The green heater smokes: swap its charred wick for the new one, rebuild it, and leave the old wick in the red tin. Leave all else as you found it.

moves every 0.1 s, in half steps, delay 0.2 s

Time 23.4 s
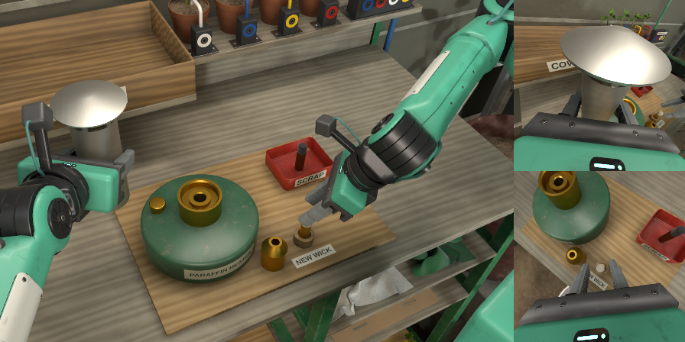C546 R537670391453587516530500595037e621616454 L461629379513542590599500485057e458608237

R502526501
R502518501
hold
hold
hold
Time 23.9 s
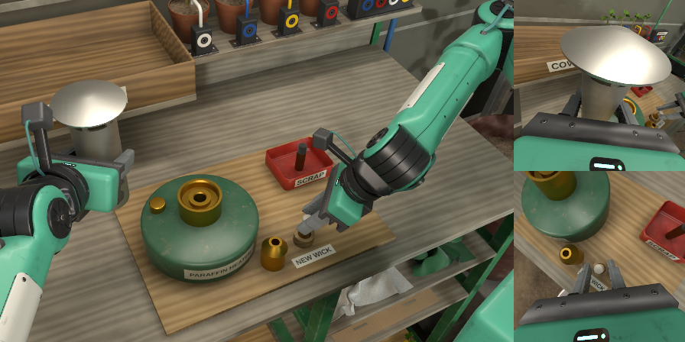C546 R537676391452587515530500595031e621620454 L460629379513542590599500485057e458608237

R502498499500500500480
hold
hold
hold
hold
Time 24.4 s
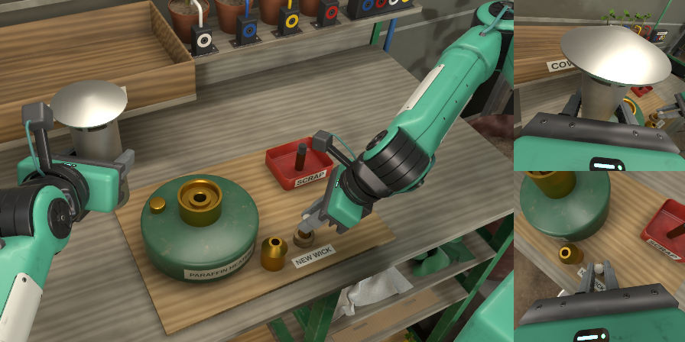C546 R537677391453587515530500595017e621620454 L461629379513542590599500485057e458609237

hold
R502484501500500500490
R502466501500498500500
R500444500
R490426499499498502500
R467414499499496502500
R446412500502496501500
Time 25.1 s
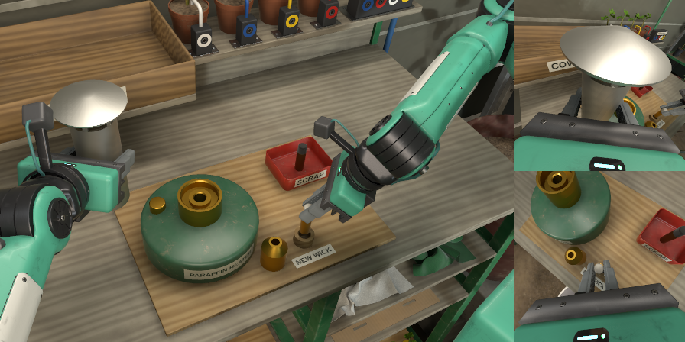C546 R536671391452587515530500596016e622616454 L461629379513542590599500485057e458609237

R425422501502496501500
R411436499500496500500
R401450500499496502500
R397462499501496502500
R399476500501496502500
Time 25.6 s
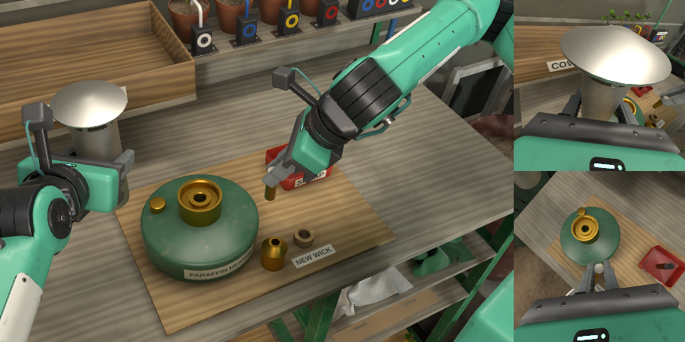C546 R520650391452587513526500597016e611604450 L460629379513542590599500485057e458608237

R407488500499496502500
R432500500
R460508502
R485508502
hold
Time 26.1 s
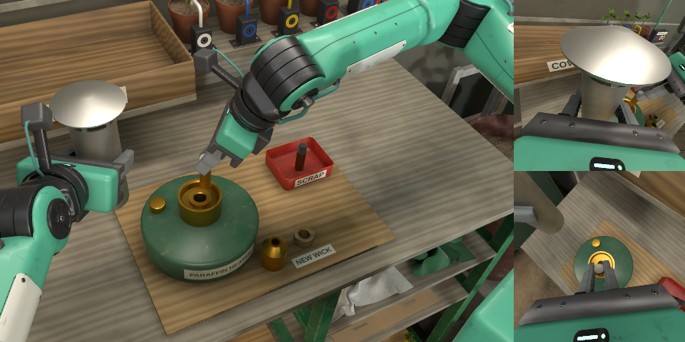C546 R493645391452587511523500597016e594602441 L460629379513542590599500485057e457608237

hold
hold
R504506499
R504516499
R504520499
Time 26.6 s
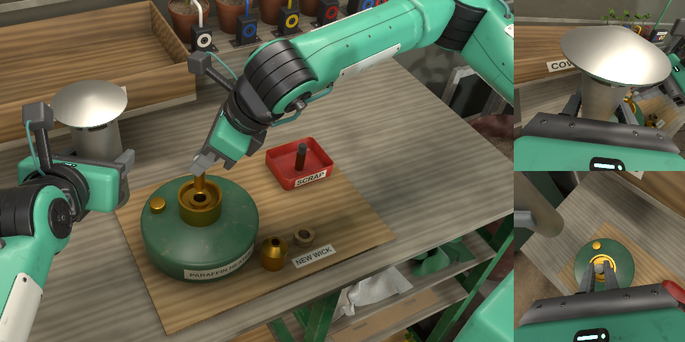C546 R492646391451587511523500597016e593603441 L461629379513542590599500485057e458608237

R504520499
R504522499
R504522501
R504522501
R504522499500498500500
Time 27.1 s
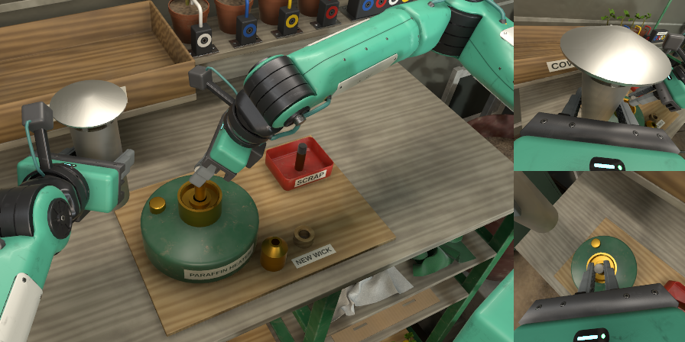C546 R492652391451587511523500597016e593606441 L461629379513542590599500485057e458608237

R504522499
R504520499
R504520499
R504516499
R504508499
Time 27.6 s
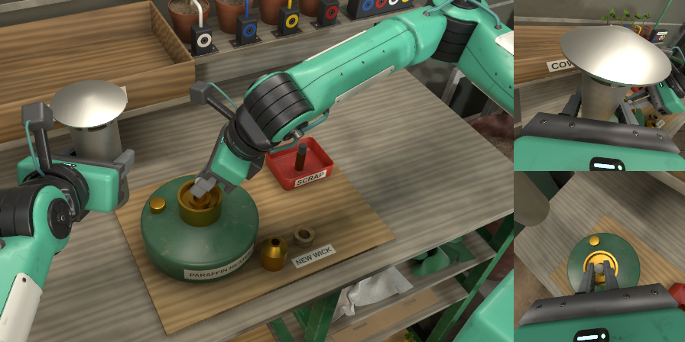C546 R492658391451586511522500598016e593610442 L460629379513542590599500485057e458608237

hold
hold
R504500499501500498521
hold
hold
hold
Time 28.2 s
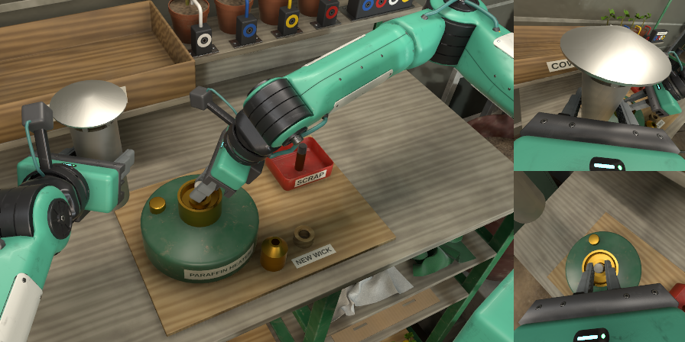C546 R492660391451586511522500598020e592611442 L461629379513542590599500485057e458608237

hold
R507486498
R516478494500500500504
R543484485
R573498474500498500516
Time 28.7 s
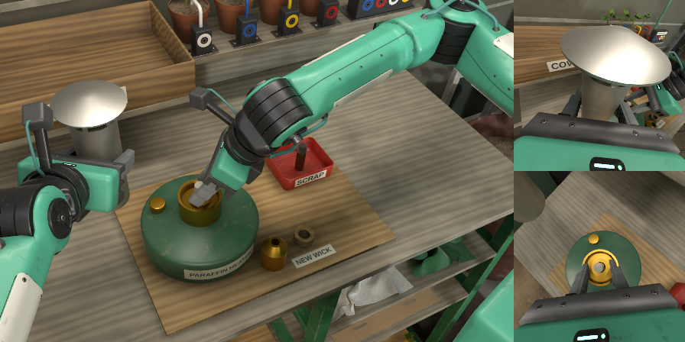C546 R492659391451587511522500598037e592610442 L461629379513542590599500485057e458608237

R592516467499496502500
R596532466500496500509
R592546467
R579552469498498499500
R551548479
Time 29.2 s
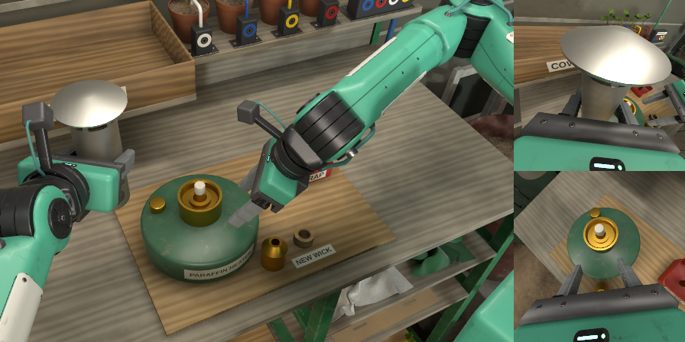C546 R508660385450586511520500598066e601610446 L461629379513542590599500485057e458608237

R525536490
R511518497501498498500
hold
R502498499
hold
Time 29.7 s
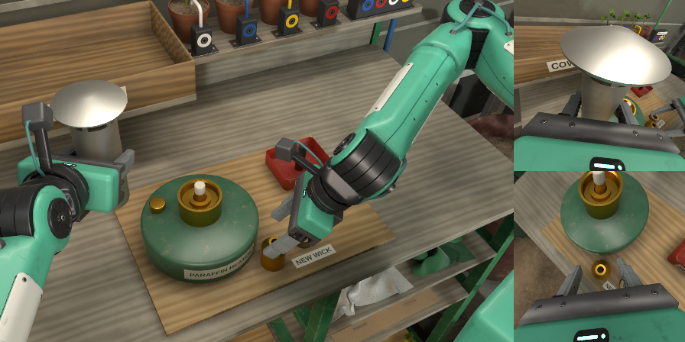C546 R522672380451586509519500598066e605617448 L460629379513542590599500485057e458608237

hold
hold
R502512501500500500497
R504526501500500500495
R504536501
R504540501
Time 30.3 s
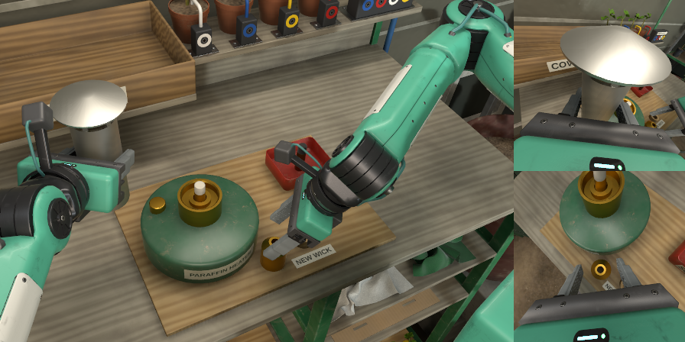C546 R522674379451587509518500598061e604617448 L461629379513542590599500485057e458608237

R502538499
R502528499
R502514501
hold
hold
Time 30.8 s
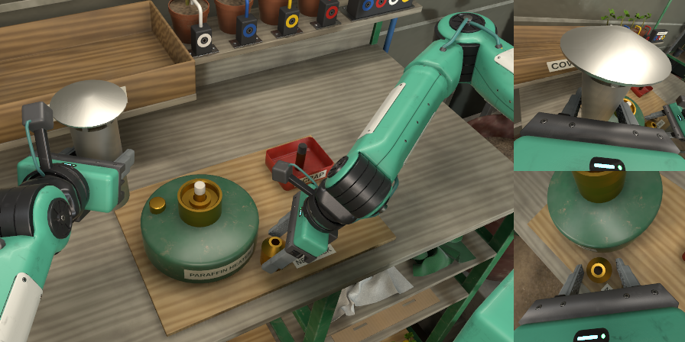C546 R522683380451587509518500598061e604624448 L461629379513542590599500485057e458608237

R502498499499500502474
hold
hold
hold
hold
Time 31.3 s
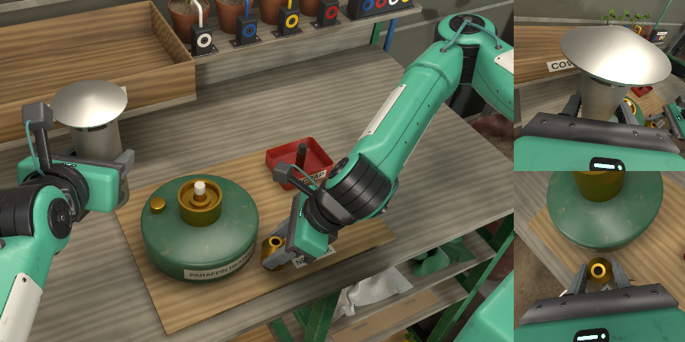C546 R522684380450586509518500598043e604624448 L461629379513542590599500485057e458608237

hold
R504484501500500500490
R504466501e500474500
R499438502500502500500e498456501
R493416502e497446497
R482404505500502500500e497438497
R470398511e492442492
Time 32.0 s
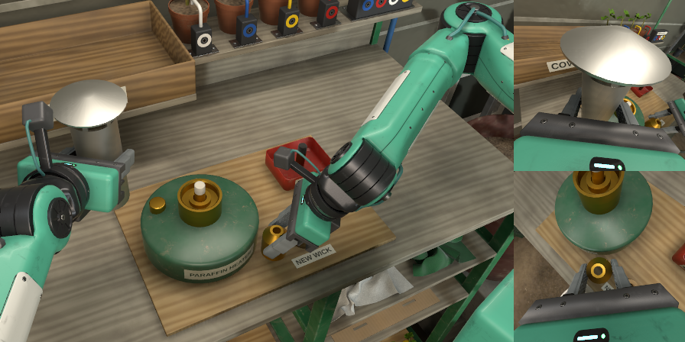C546 R522676380451586509519500598043e605619448 L461629379513542590599500485057e457608237

R456404517502502501500e487446488
R444414522
R431424527500502500500
R421438531499502502500
R419464532499502502500
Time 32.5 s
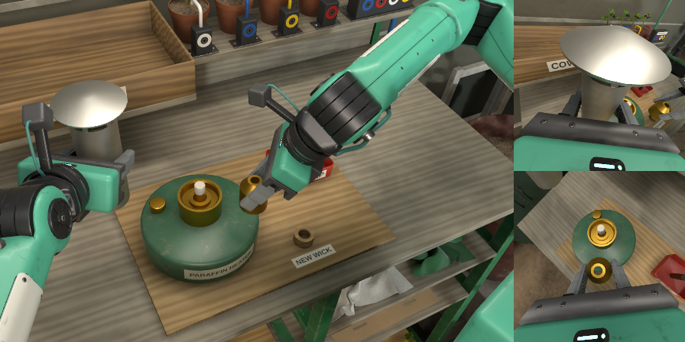C546 R510649384451587511520500598043e602604446 L461629379513542590599500485057e458608237

R424486529501502502500
R451508520
R478520511
R495514505
hold
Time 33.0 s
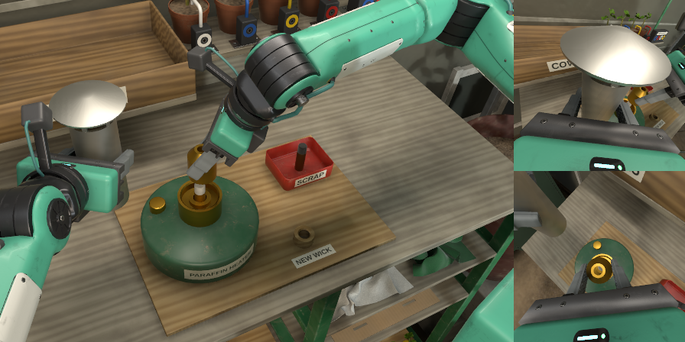C546 R491644391451587511522500598043e593601441 L460629379513542590599500485057e457608237

hold
hold
hold
R504510499
R505524497
R502540499
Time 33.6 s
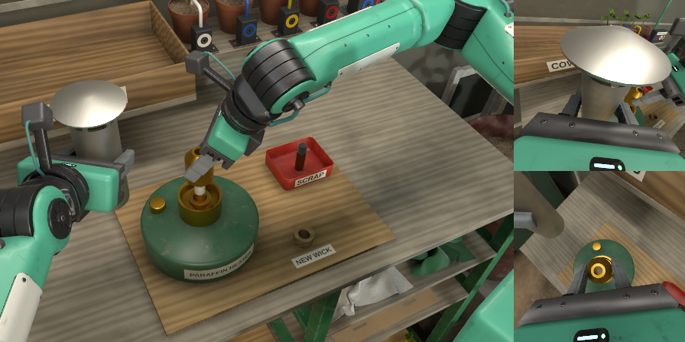C546 R491646392451586511522500598043e592602440 L461629379513542590599500485057e458608237

R502548501
R502542499
R504532499
R504522499
R504516499
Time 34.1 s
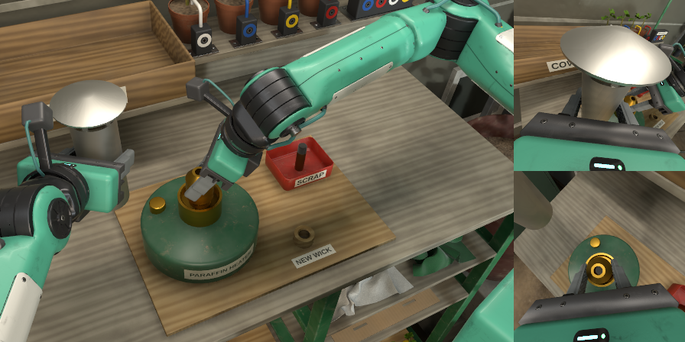C546 R491656391451586511522500598043e592608441 L460629379513542590599500485057e458608237

R502508501
hold
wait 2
R502502501500500500523
hold
hold
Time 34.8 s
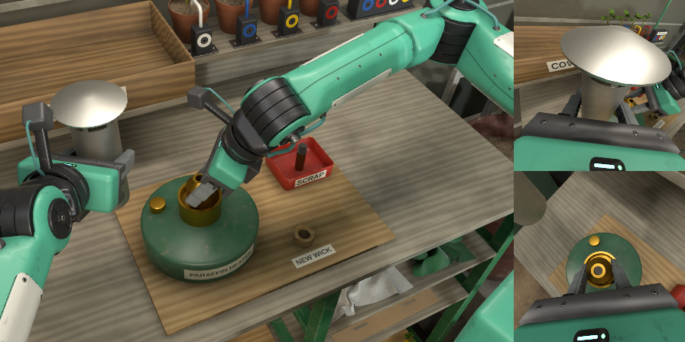C546 R491660391451586511522500598043e592610441 L461629379513542590599500485057e457608237

hold
R511492499 L510492503
R521486499 L521484508
R544478499500502500508 L542474520
R571472498 L569468535
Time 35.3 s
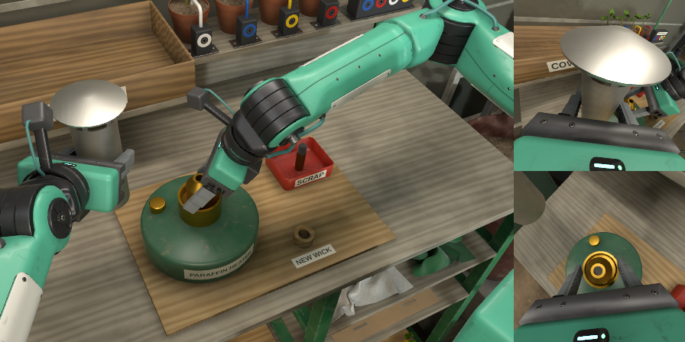C546 R491660391451586511522500598066e592610441 L461628380513542590599500485057e457608238

R590468495500500500526 L591470545
R600466496 L600480550e489454565
R602468497500500500515 L593500546e490460568
R599470495 L579522538
R580476495 L555536525
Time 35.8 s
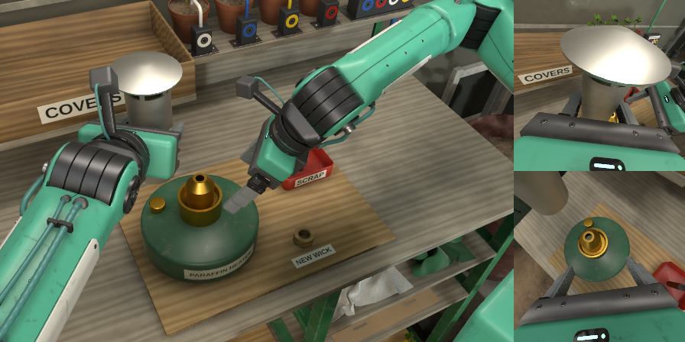C546 R507654391451586512522500597098e605605447 L477623388513542590599500485057e455599249

R555484496 L530538512
R532490498499500498500 L512528503
hold
R505498497
hold
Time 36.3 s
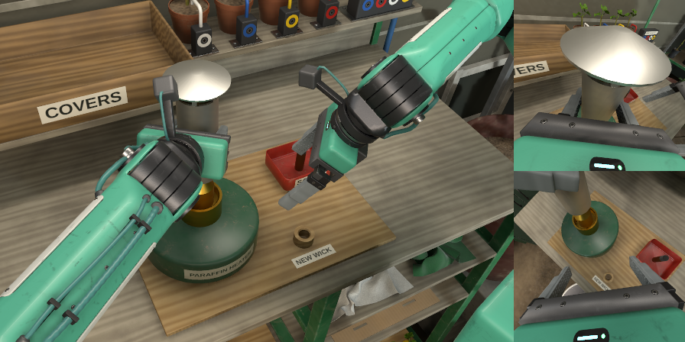C546 R528648390451586511523500597110e618602451 L492631395513542590599500485057e453600259

hold
hold
L502508499
L502520499
L502536499
L502548501e494526507
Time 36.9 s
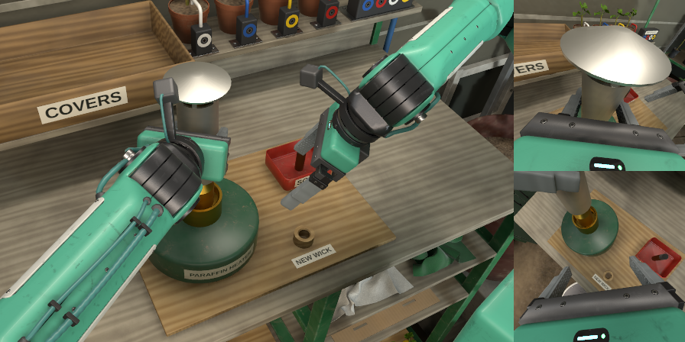C546 R528647390451587511523500597110e618602451 L492631395513542590599500485057e453601259

L502544501e495524505
L502534499e497522505
L502526499
L504522499
L504518499
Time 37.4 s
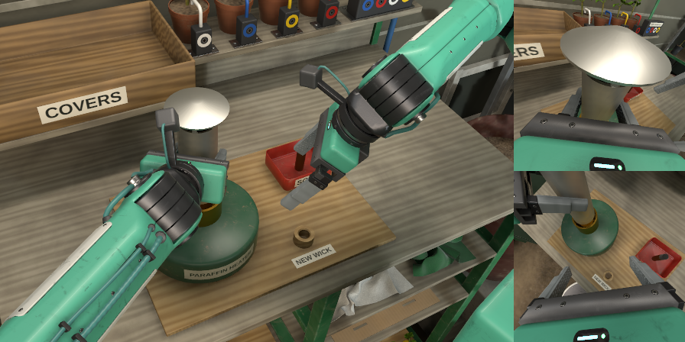C546 R528648390451587511523500597110e618602451 L491642396513542590599500485057e452608260

L502514499
L502508499
hold
hold
L502500499500500500531
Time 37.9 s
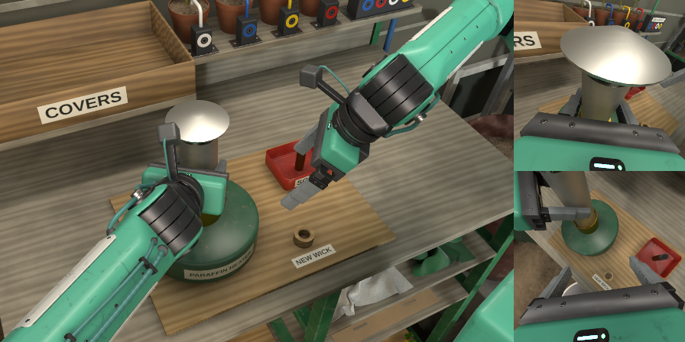C546 R528648390451587511523500597110e618602451 L491648395513542590599500485057e451611260

hold
hold
hold
hold
hold
